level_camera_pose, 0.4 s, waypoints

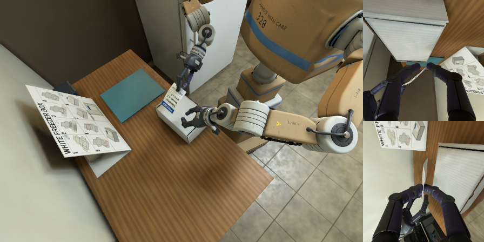R -52 555 435, -50 49 -71, 35 87 35, 0, tips 0 -7 145, 0 5 146. L -29 593 322, -57 70 42, -59 0 -81, 12, tips 0 15 146, 0 -14 147. Base. Camera 1574, -7 89 45, 100 8 0
R487639359450549429535587535000t500500500i500500500 L493648331443570542441500419012t500500500i500500500 B500500500

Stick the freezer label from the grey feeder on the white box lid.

R488643357t500510495i500488494 Li500500501
